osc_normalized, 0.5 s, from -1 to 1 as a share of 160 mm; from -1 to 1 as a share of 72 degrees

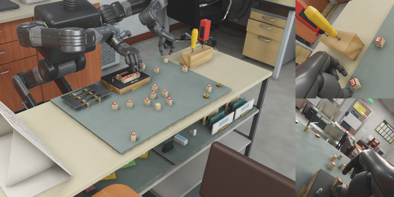R 476 89 81, 47 0 -88, 88 0 47, 15, tips 15 26 124, 15 68 125, 7 44 74, -10 40 66, -22 39 59. L 407 368 63, 0 0 -100, -49 -87 0, 14, tips 15 -26 125, 15 -68 125, 6 -43 74, -10 -40 66, -21 -39 59. Base. Camera 1498 -897 793, -59 62 -52, 70 71 4

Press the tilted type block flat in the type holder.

[0.001, 0.002, -0.071, 0.000, 0.000, 0.000, 0.70, 0.000, 0.000, 0.000, 0.000, 0.000, 0.000, 0.000, 0.000, 0.000, 0.000, 0.000, 0.000, 0.000, 0.000, 0.000, 0.000, 0.000, 0.000, 0.000, 0.000, 0.000, 0.70, 0.000, 0.000, 0.000, 0.000, 0.000, 0.000, 0.000, 0.000, 0.000, 0.000, 0.000, 0.000, 0.000, 0.000, 0.000, 0.000, 0.000, 0.000]
